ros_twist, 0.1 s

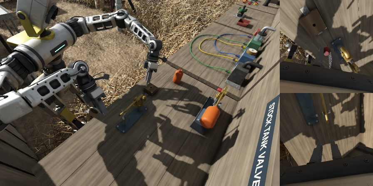R 453 -202 195, 50 -20 -84, 78 -32 54, 24. L 571 130 136, 2 -36 -93, 44 -84 33, 16. Base. Camera 676 -486 731, -15 63 -76, 95 32 8

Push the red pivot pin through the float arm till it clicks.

right_twist: {linear: {x: 0.000, y: 0.000, z: 0.000}, angular: {x: 0.00, y: 0.00, z: 0.00}}
right_gripper: {position: 0.024}
left_twist: {linear: {x: -0.029, y: -0.057, z: 0.038}, angular: {x: -0.57, y: 0.03, z: 0.52}}
left_gripper: {position: 0.000}
cmd_vel: {linear: {x: 0.000, y: 0.000}, angular: {z: 0.00}}
